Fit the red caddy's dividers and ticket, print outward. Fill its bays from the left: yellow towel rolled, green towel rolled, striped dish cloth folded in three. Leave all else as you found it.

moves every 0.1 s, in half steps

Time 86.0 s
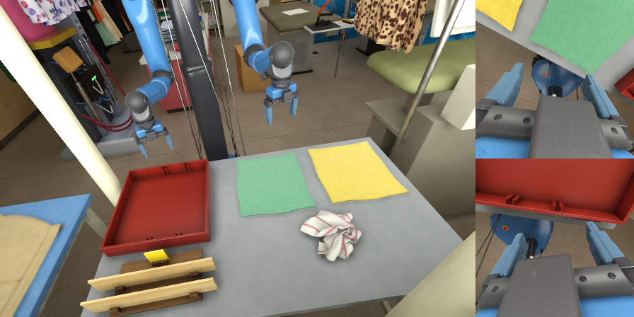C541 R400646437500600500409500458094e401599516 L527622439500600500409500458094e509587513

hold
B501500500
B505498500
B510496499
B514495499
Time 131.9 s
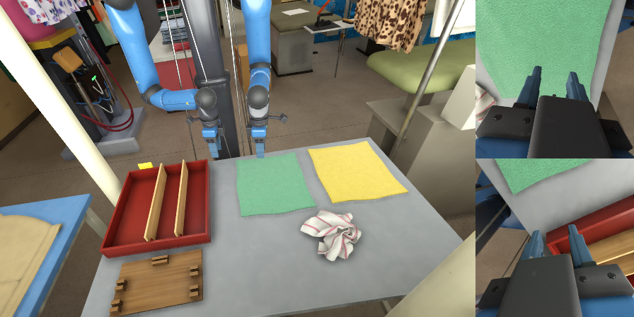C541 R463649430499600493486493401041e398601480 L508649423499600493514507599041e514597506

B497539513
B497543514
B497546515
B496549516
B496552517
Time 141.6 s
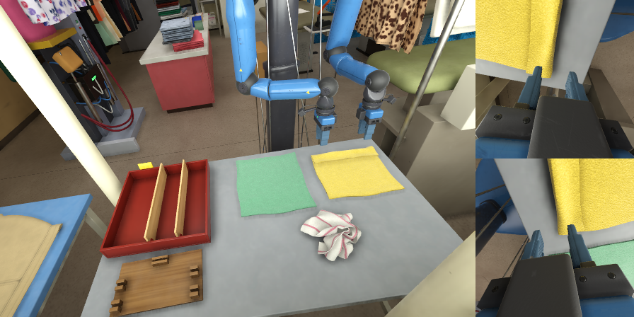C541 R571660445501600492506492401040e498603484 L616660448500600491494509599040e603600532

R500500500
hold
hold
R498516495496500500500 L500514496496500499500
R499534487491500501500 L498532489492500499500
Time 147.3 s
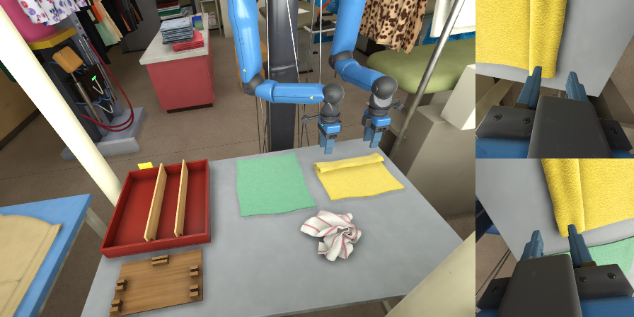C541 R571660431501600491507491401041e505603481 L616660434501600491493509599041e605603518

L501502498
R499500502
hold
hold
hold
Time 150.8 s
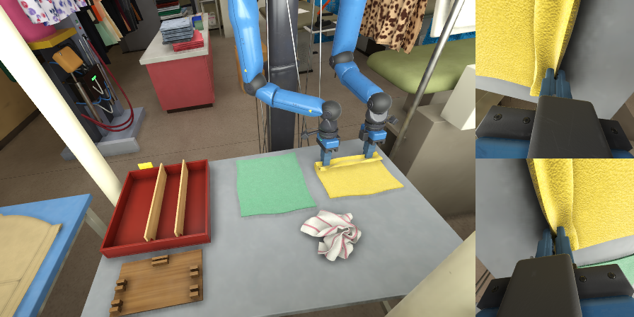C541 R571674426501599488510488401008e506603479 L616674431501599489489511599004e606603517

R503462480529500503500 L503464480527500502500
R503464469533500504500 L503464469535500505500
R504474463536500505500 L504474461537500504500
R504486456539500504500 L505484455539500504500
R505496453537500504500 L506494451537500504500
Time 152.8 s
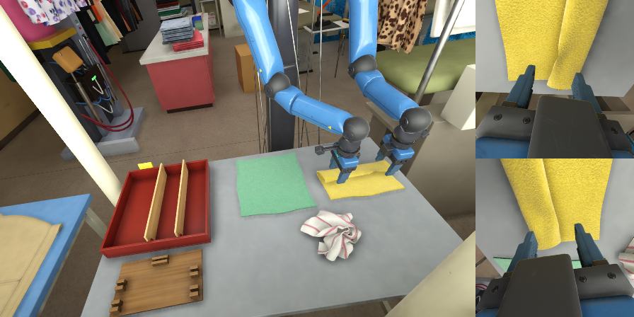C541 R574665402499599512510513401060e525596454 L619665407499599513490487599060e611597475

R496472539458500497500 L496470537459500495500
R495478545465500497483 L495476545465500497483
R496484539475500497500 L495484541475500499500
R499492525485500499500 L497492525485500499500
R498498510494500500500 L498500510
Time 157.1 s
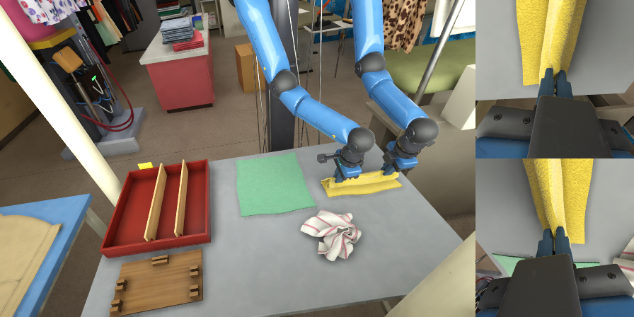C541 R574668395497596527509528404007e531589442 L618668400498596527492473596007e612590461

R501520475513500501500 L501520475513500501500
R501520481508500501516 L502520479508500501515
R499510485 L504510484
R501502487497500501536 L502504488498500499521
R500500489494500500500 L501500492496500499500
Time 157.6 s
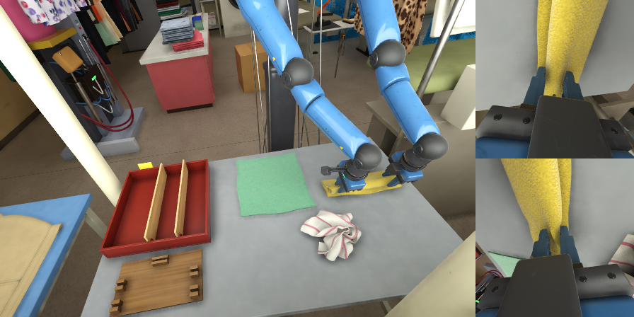C541 R574671390497594533509534406026e538576428 L619671394497594533492467594037e613577444

R501498492494500498534 L499496491494500500523
R501494492492500499500 L500492489490500498500
R502486490485500499500 L502486490485500499503
R500476494479500498500 L500478494481500499500
R499468497475500497500 L500468500475500497500
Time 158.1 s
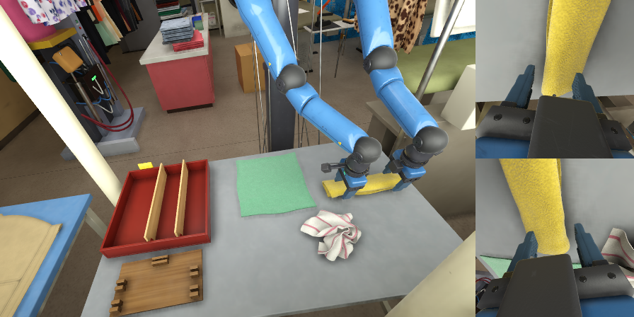C541 R575668387498598522510522403060e533585437 L619668391498598522492478597061e612585453

R499464504473500498530 L499464504473500498529
R498466521475500499500 L496468522475500499500
R495472541477500498500 L497474542477500498500
R495484535484500498500 L497484535485500499500
L499494515494500500500
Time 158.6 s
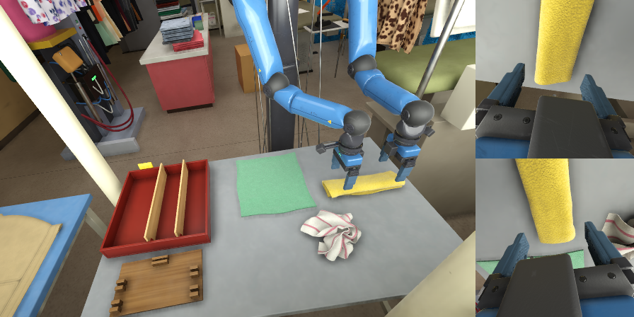C541 R574660393500600500510500400090e524596455 L618660397500600501491500600090e610598476

hold
hold
hold
hold
R499498504
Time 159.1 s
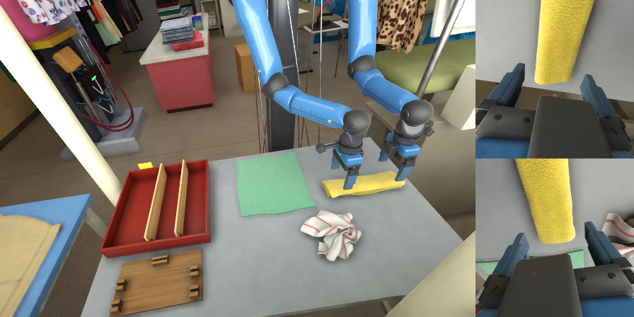C541 R574660392500600500510500400090e524596455 L618660397500600500491500600090e610598476

R499496504 L499496504
hold
R500500500
hold
hold
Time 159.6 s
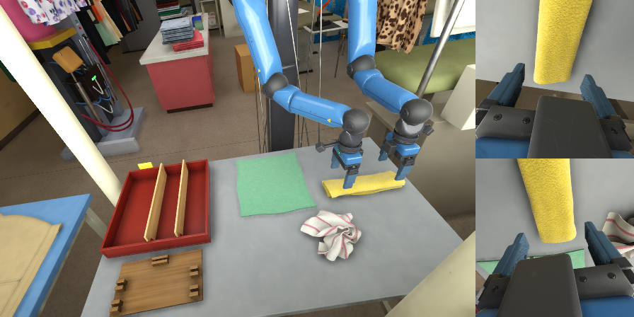C541 R574660393500600500510500400090e524596455 L618660397500600500491500600090e610598477

R499512502500502500500 L499512502
R497526503500502500497 L499528502500500500497
R496540500500502500500 L498542499
R496548500500502500500 L499548497
R498544499498502499500 L499544497
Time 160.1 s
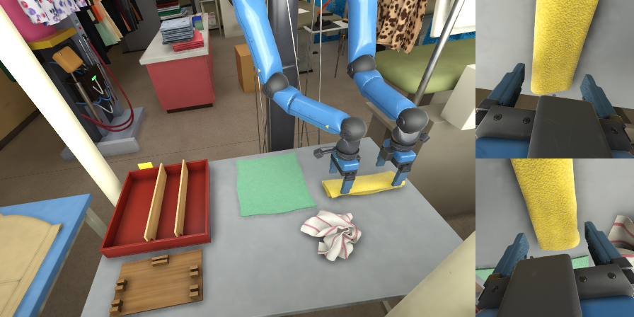C541 R573668393500600501508501400090e524596455 L618668397500600500491500600090e610597475

R500538500 L501538498
R500534500 L500534500498502499500
R499530502500500500482 L499530502498502499482
R499518502 L499518502
R500504500500500500490 L500504500500500500478
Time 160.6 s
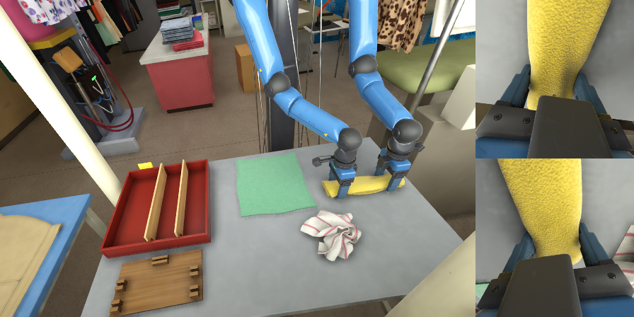C541 R573677393500600500508500400069e525595453 L618677397500600500492500600069e610597474

R500500500500500500490
R501500498500500500490 L500504500500500500490
R501500498502500501490 L500504500500500500490
R500500500502500501490 L500504500502500501490
R500500500500500500490 L500504500502500501490
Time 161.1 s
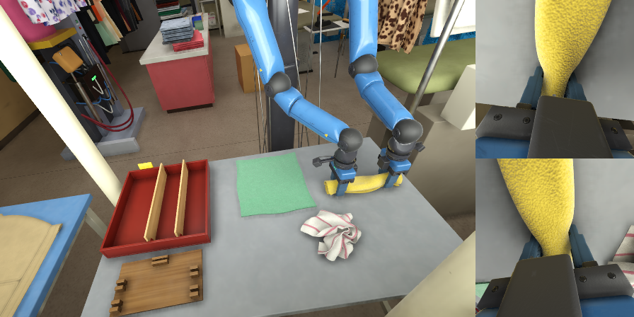C541 R573677393500600501508501400043e526595453 L618677397500600501492499600036e610596473

R500500500500500500490 L502502501500500500490
R500500500502500501490 L502502501500500500490
R500500500502500501490 L500504500500500500490
R498500499500500500490 L500504500500500500490
R498500499500500500490
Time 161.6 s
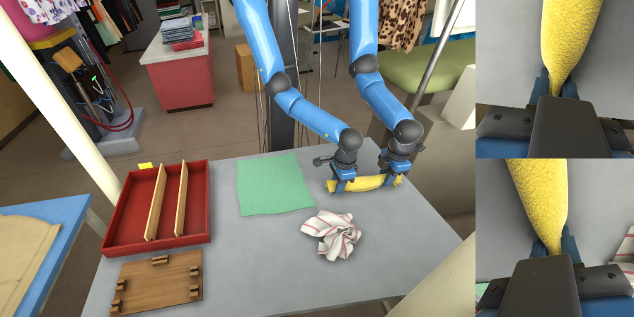C541 R573677393500600501508501400022e526595453 L618677397500600501492499600020e610596472

hold
R500502500500500500493
R500500500 L501502503
R498492499 L501496503500500500490
R498482499 L501484503
R498464499 L500464500
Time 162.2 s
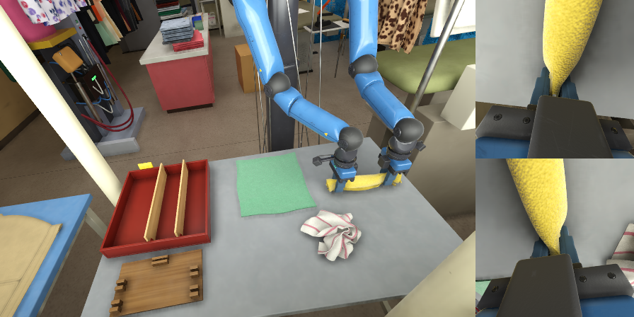C541 R573675393500600501508501400018e525596453 L618675397500600501492499600017e610597474

R494448504500504500500 L496448499500502500495
R480442512500512500500 L482440495498510499500
R469440520499520502500 L467438492498520499500
R454444531499530502500 L452440486501530498500
R444448539500536500500 L441446481503538499500
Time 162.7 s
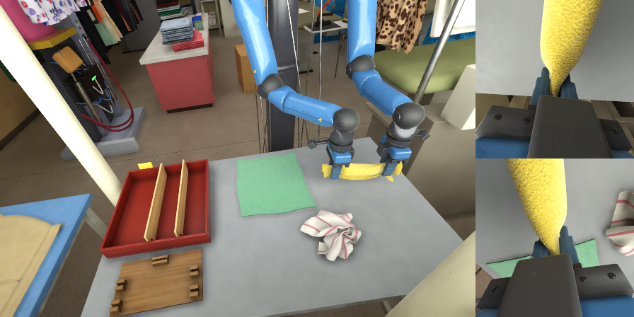C541 R567660397500600500493500400017e518599461 L611660395500600500506500600018e608597475

R443452542502540501500 L433450479502540501500
R446458541502542501500 L430458482500540500500
R446466539502542501500 L428464481500542500500
R450472541502542501500 L427470483500542500500
R453478540500542500500 L423476483499540502500
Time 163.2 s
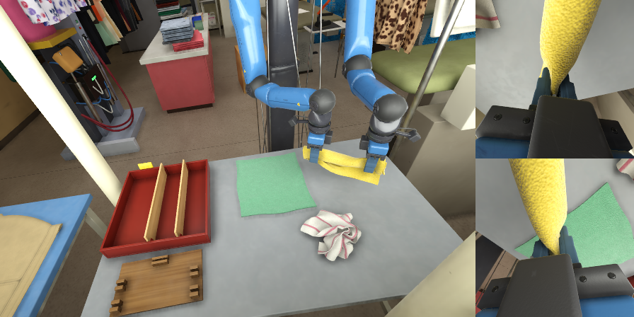C541 R552649409500600500456500410017e508603474 L592649389501600500544499590015e602594468

R453482538500542500500 L420482484501540503500
R454488536502542501500 L420488486500540500500
R457494535502540501500 L419492488500540500500
R460498532500538500500 L421496489500540500500
R465498529500536500500 L425498488499536502500
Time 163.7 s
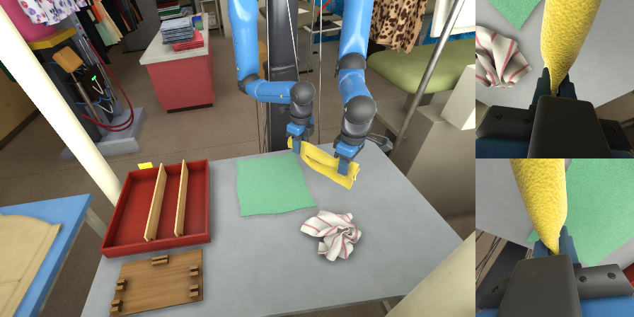C541 R540646419500600500426500433017e500603486 L569646386501600501574499567015e592590462

R474500522500528500500 L443500493499528502500
R483500515499518502500 L465498495500518500500
R493500508501510503500 L486498497
R499500502
R500500500500502500500
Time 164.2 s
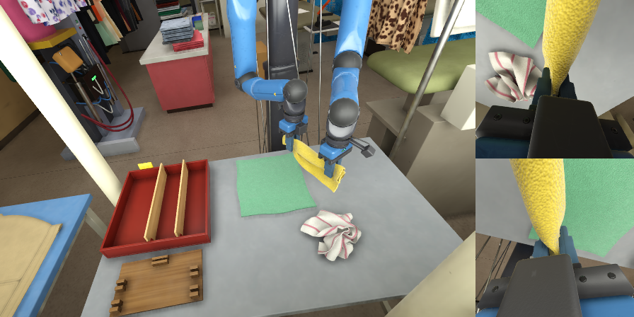C541 R536646422500600501417500445017e498603490 L560646385501600501583499556015e588587459

L500500500
hold
hold
hold
B502494493
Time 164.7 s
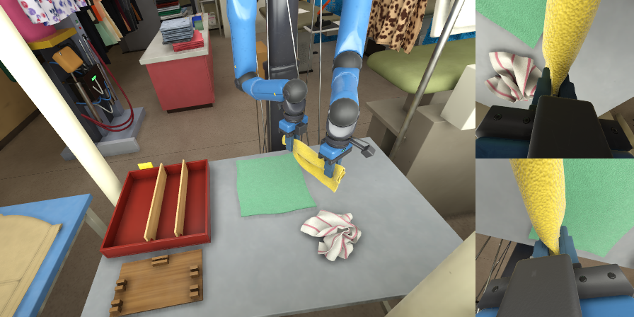C541 R535646422500600500417500445017e498603490 L560646385501600500583499556015e588587459

B507484481
L497500497500502500500 B512472468
B515462455
B518453444
R491502496 B521446437
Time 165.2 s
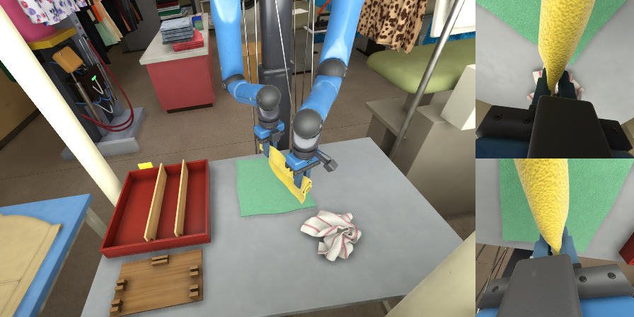C541 R508646415499600500410500457017e480603488 L528646374500600500590500543015e565587444

B521443433
B521442432
B520445434
B519449439
B517456447
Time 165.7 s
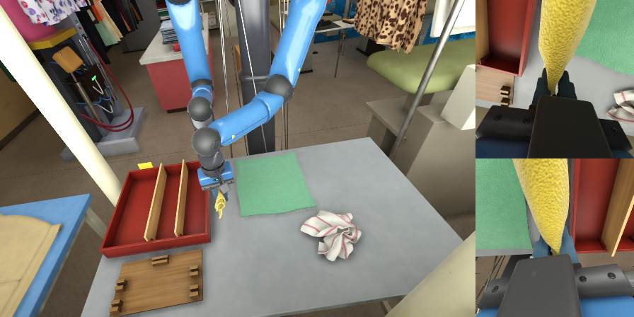C541 R456646412500600501402500481016e447603489 L464646368501600501598499520015e519587426

B514465458
B510476470
B505488484
hold
hold
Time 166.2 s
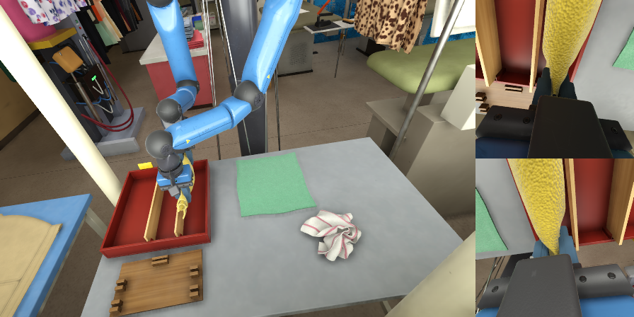C541 R436646414501600500400501490016e435603492 L440646370501600500599499510015e501587422

hold
hold
hold
hold
hold
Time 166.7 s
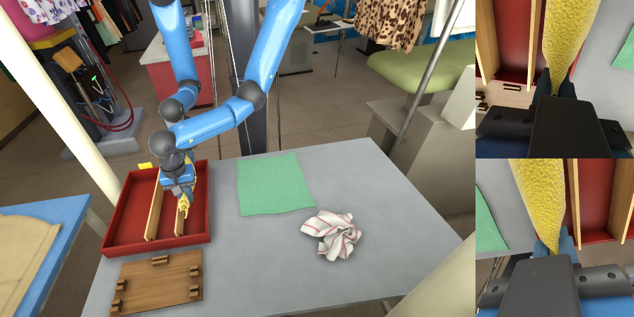C541 R436646414500600501400500490016e435603492 L441646370501600500599499510015e501587422

hold
hold
hold
hold
R498502499 L498502499
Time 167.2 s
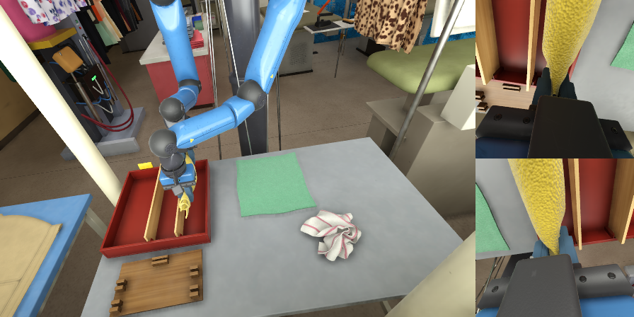C541 R437646414500600500400500490016e435603492 L442646370500600500599500510015e501587422

R500510500 L498510499
R502522501 L500522500
R504540501 L502538501
R504554501 L502554501499502502500
R502558501 L502560501
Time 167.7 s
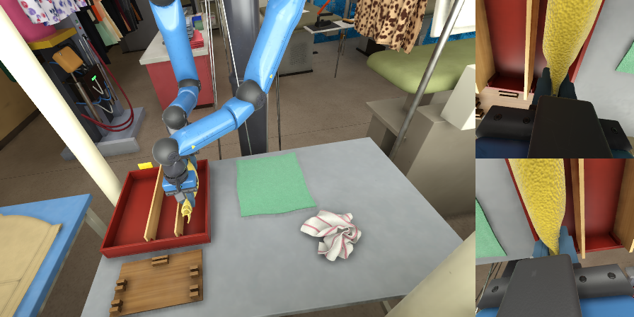C541 R437654414500600501400500490016e435603493 L441654370500600500600500510015e501587422

R500560500 L500560500
R499560502 L498558499
R499556502 L498554499
R500548500 L500548500
R502538501 L500536500
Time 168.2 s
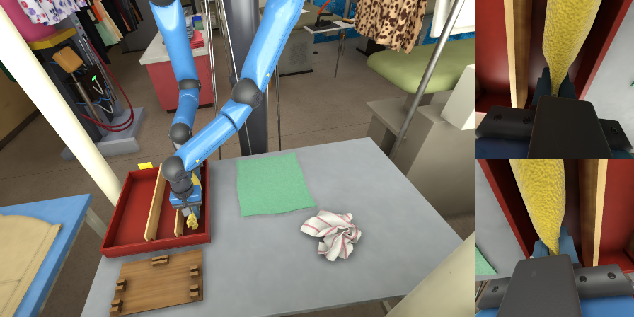C541 R437670414500600501400500490016e435603493 L441670370500600500600500510015e497583419

R502524501 L502524501
R500512500 L500514500
R500506500 L501508498
hold
hold
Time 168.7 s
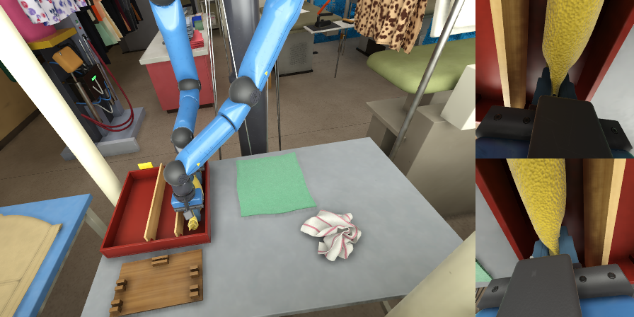C541 R438674414500600500400500490016e435603493 L441673370500600500600500510015e496582418

R498500499500502500500
L500500500
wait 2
L501502498
R500500500 L500500500
hold
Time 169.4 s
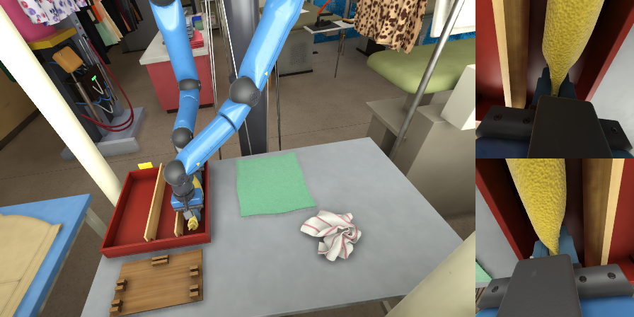C541 R437674414500600500400500490016e435603493 L441673370500600500600500510015e496582418

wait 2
R500500500500502500508
L500504500
R497498501500500500510 L501504498500500500511
hold
R498498499498502499510 L500500500500502500522
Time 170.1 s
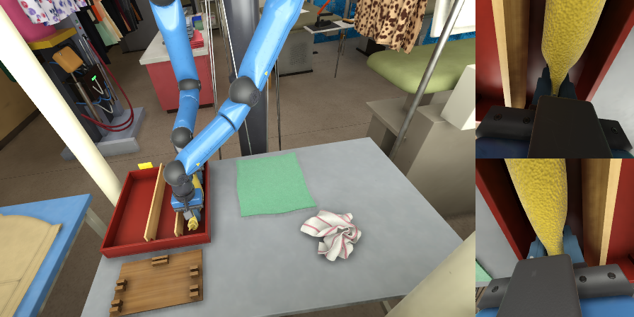C541 R437674415500600500400500490027e435603493 L441673370500600500600500510015e496582418

R498498499
R498494499500502500507 L500498500500500500526
R498486499 L500486500
R498476499500500500505 L502474501500500500504
R499464502 L502464501
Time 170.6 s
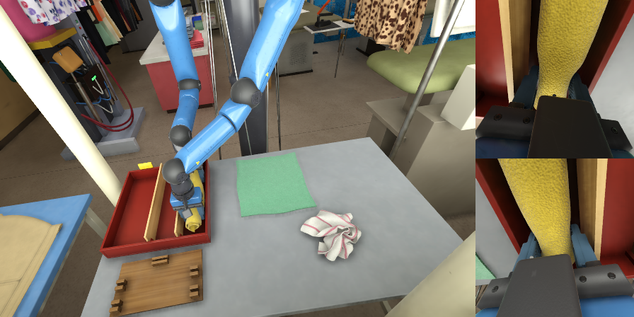C541 R437671414500600500400500492049e435603494 L441670370500600500600500509049e497584419

R501454503500500500503 L502454501500500500503
R500442500 L502442501
R500432500500500500503 L500432500500500500503
R502428501500496500500 L505428504500496500500
R507432505500492500500 L515432512500492500500
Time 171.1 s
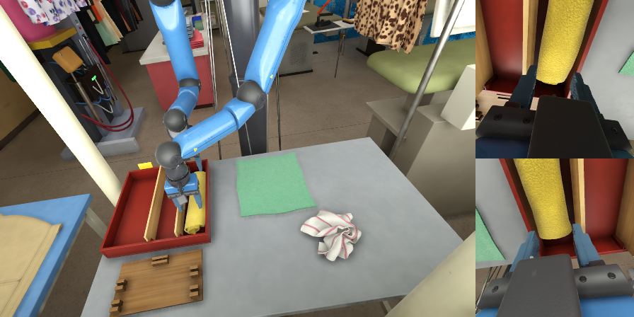C541 R437654415500600499400500490055e435603495 L442654370499600500599501511055e502588423

R514450508499482502500 L532450527500482500500
R521470512499470502500 L550470543500470500500
R530488518499460502500 L570490559500460500500
R535502520499454502495 L583502568499454502495
R535506520499450504500 L588508572497450501500
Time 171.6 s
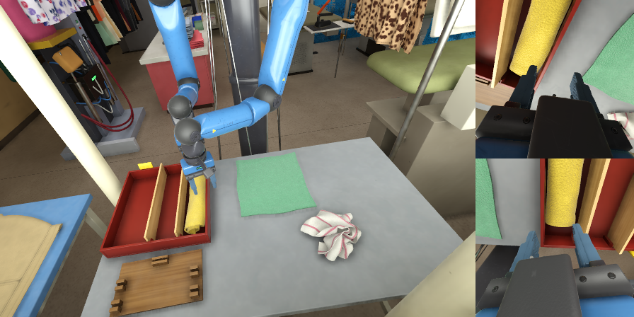C541 R443647418499600498408498461055e434602497 L457646382498600498592502539055e517598436

R534508522499450504493 L589510575497448501494
R534508522497450501500 L587512574499448502500
R535508520498450499497 L589512575500448500500
R535506520499450502500 L590510573500450500500
R535506520499450502500 L588508572499450502495
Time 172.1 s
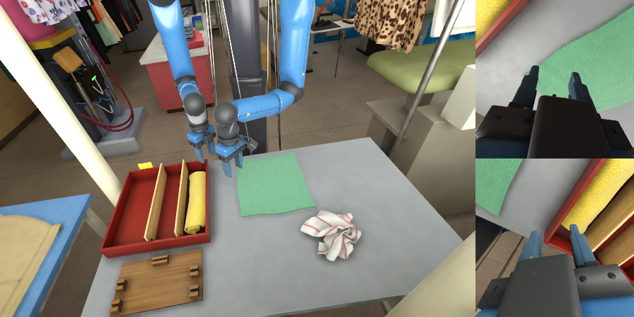C541 R453649424498600496437495422046e430601502 L481649403498600496562505578049e541603458

R537508521497450501500 L588508572499450502500
R536508523497450501496 L586508572499450502500
R534506522497452501500 L583508568499452502500
R530506518499456502500 L576508564499456502500
R521504512500468500500 L555506547500468500500
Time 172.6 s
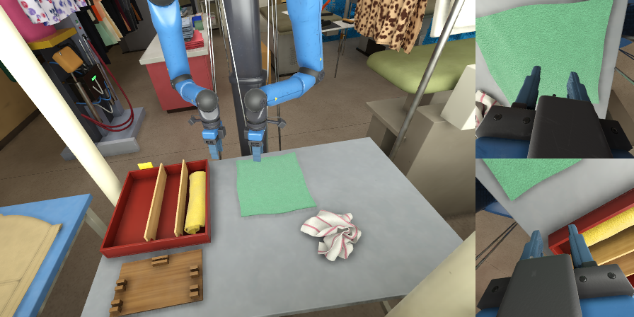C541 R462651430498600493479493403042e425601503 L505651422498600493521507598044e564597480

R514502508500482500500 L534504528500480500500
R506502502500492500500 L515502512
L506500502501498498500
hold
L498500499
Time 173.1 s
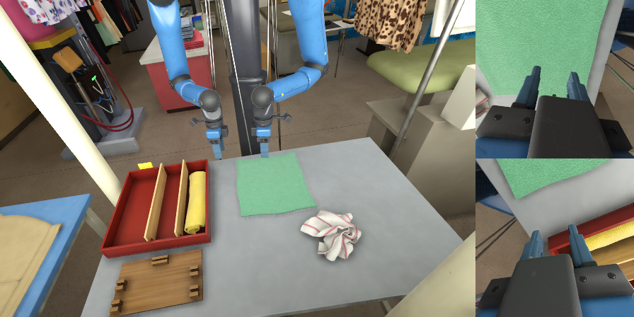C541 R464651430499600493488493401042e424601503 L509651425499600493511507599044e569595483

hold
B499501501
B494504510
B484510525
B474515539
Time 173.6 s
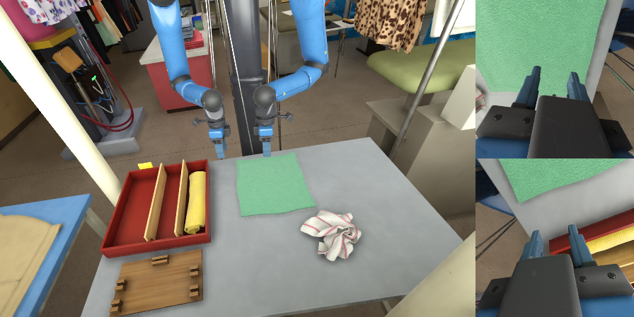C541 R468652431500600493491493401042e426601503 L513651428500600494508506599044e572595489

R508496507 B469518546
B470518544
B476515535
B487508520
hold
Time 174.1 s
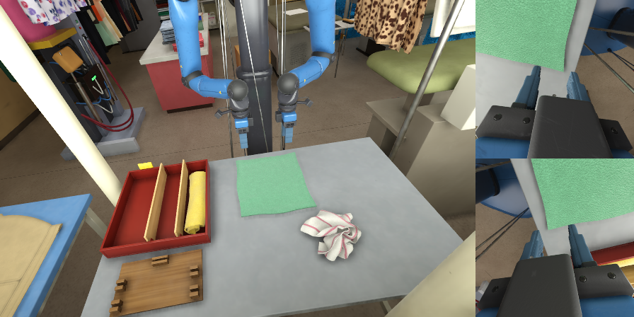C541 R490651442499600492505492400042e436601505 L535651445500600493494507600044e582595511

hold
hold
hold
hold
hold
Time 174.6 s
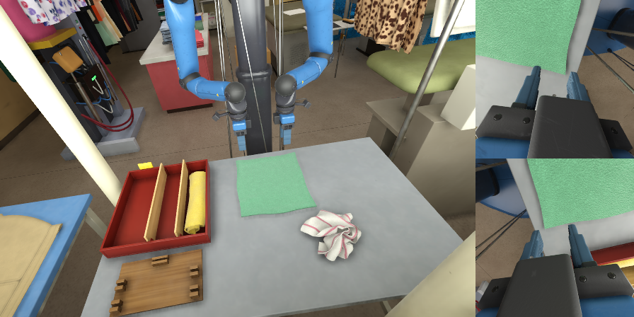C541 R488651440500600493505493400042e436601505 L533651443500600493494507600044e581595511

hold
hold
hold
R499502497 L499502497
R501512503 L501512503
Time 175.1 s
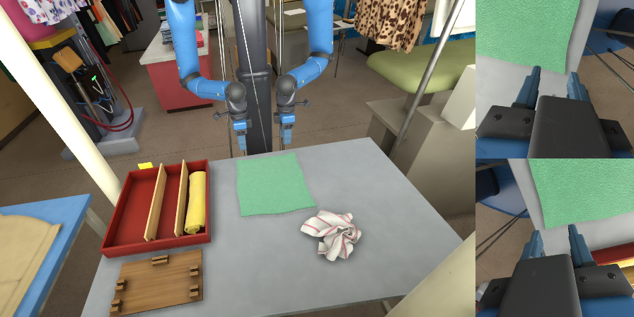C541 R488652440500600493505493400042e436601505 L533651443500600493494507600044e582595511

R503526503 L502528505
R502552505 L502552505498500499500
R501572503498498499500 L501572503
R499578502 L499576502498500499500
R499574502498498499500 L497572501497500501500
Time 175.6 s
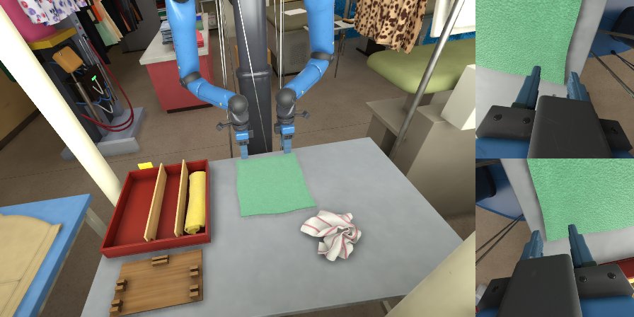C541 R488667441500600492506492400042e435600505 L533667444501600492494508600044e582595510

R500562500 L499562502497500501500
R502548501496500499490 L501548503497500501488
R501526503498500499500 L501526503
R499506502500500500480 L499508502500500500478
hold
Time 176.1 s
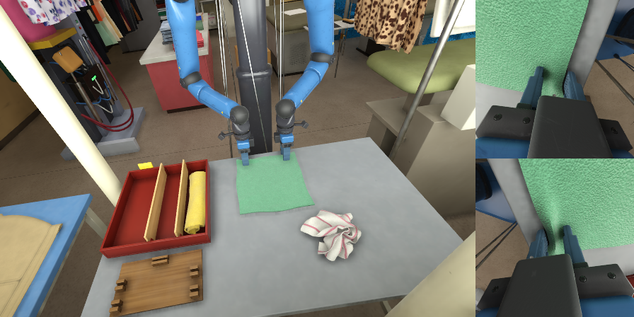C541 R488677442501600491506491401022e436601504 L533677445501600491494509599029e582595509

R499504497502500501490 L500504494500500500490
L501504496502500501490
R499504502502500501494 L501504498503500499491
R499504504502500501500 L501504503503500499494
R499506504503500499497 L501504503
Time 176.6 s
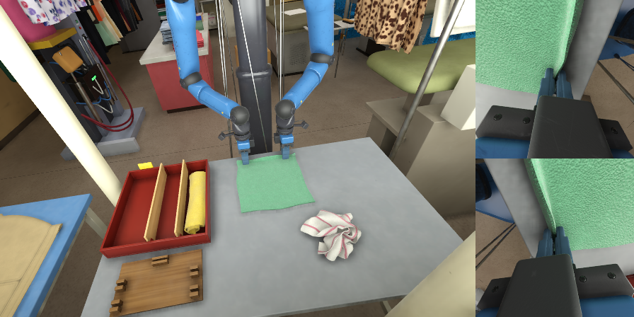C541 R489677441500600491506491401007e436601504 L533677444501600492494508599006e581596508

hold
R497506501504500501500
L502504501503500499497
hold
R497506501502500501505
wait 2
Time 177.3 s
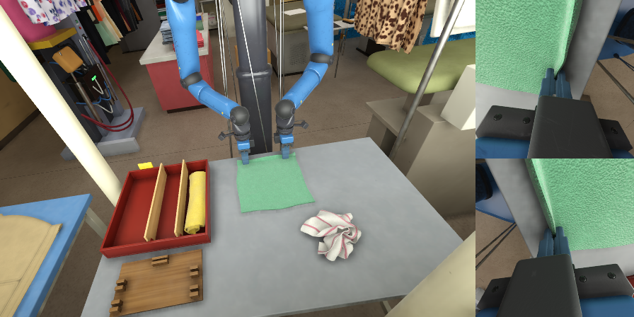C541 R489677441501600492506492401005e436601504 L533677444501600492494508599005e581596508

L502504501502500501506
hold
hold
hold
hold
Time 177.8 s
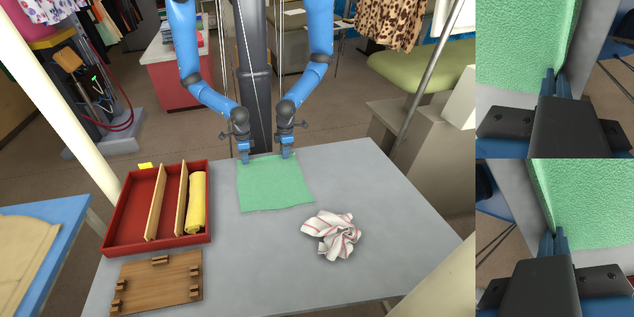C541 R489677441501600492506492401005e436601504 L533677444500600492494508599005e581596509

hold
hold
R498496499504500500500 L501496498504500500500
R499486497510500502500 L501486496511500500500
R499472491516500502500 L502470490517500500500
R501460485523500500500 L501460485523500500500
